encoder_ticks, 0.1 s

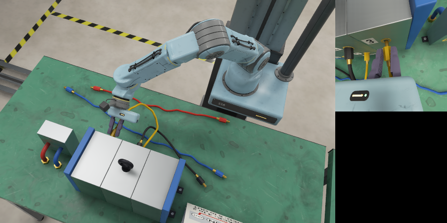R joints 27 44 -33 102 -57 -69 -107, 559 -393 137, 83 1 -56, 1 -100 -1, 17. Torso joints 522. Base. Camera 965 -98 1069, -51 -13 -85, -34 94 6
2355,2548,1671,3204,1404,1268,829,17,522,0,0,2048

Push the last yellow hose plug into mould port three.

2349,2557,1674,3184,1402,1279,841,0,522,0,0,2048
